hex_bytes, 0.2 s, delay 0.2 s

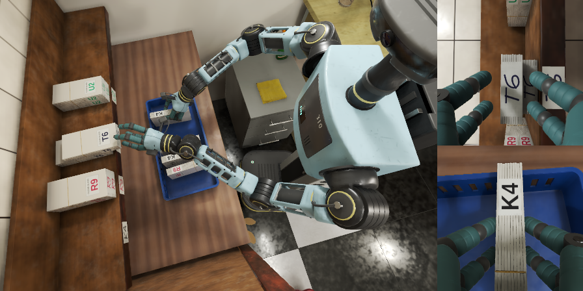R -220 783 434, -60 79 -13, -21 0 98, 20, tips 18 -18 130, 19 19 130, -19 18 131, -19 -18 130. L -316 605 255, -98 -2 18, -2 100 -1, 38, tips 19 27 131, 19 -27 131, -19 -27 131, -19 27 131. Base. Camera 857, 0 94 34, 100 0 0

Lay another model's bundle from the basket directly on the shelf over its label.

91780A695800800800F338008008008008008008008008008008008008217AE85F800800800A94800800800800800800800800800800800800800800800
